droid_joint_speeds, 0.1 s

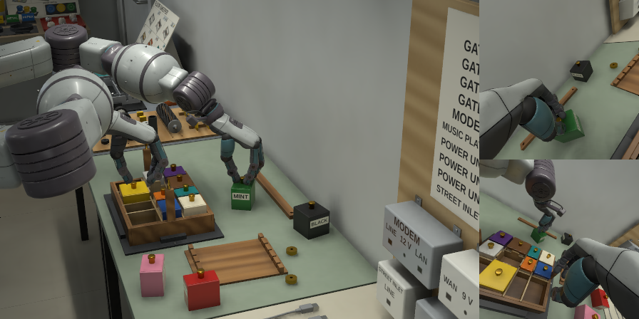R joints 141 49 -101 134 64 -87 97, 612 -116 1025, 1 0 -100, 98 -18 1, 31, tips 21 32 153, 34 84 155, 9 83 155. L joints 127 26 -101 84 69 -54 47, 893 -20 933, 0 0 -100, -94 35 0, 6, tips 22 -44 153, 34 -70 155, 9 -71 155. Torso joints 375. Base. Camera 364 -1605 1708, 29 87 -40, 95 -32 -2

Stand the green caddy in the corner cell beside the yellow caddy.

[0.03, 0.58, -0.10, 0.20, -0.09, -0.01, -0.26, 0.74, 0.000, 0.000, 0.000, 0.000, 0.000, 0.000, 0.000, 0.000, 0.000, 0.02, 0.01, 0.01, 0.01, 0.02, -0.02, -0.01, 1.00, 0.000, 0.000, 0.000, 0.000, 0.000, 0.000, 0.000, 0.000, 0.000, 0.003, 0.000, 0.000, 0.00]
